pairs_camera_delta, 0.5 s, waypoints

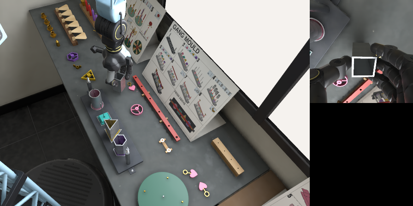R -159 -109 1054, -4 54 84, 39 -77 51, 38, tips 0 -29 175, 30 24 177, 0 32 179, -30 24 177. Camera 905, 6 -57 -82

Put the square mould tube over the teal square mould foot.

position x=+0 y=-13 z=-30 rotation rx=-0.2 ry=+1.1 rz=+1.7 grip=-14 thumb thumb_x=+0 thumb_y=-2 thumb_z=+0 index index_x=+0 index_y=+4 index_z=+1 middle middle_x=+0 middle_y=-7 middle_z=-1 ring ring_x=+0 ring_y=+3 ring_z=+1
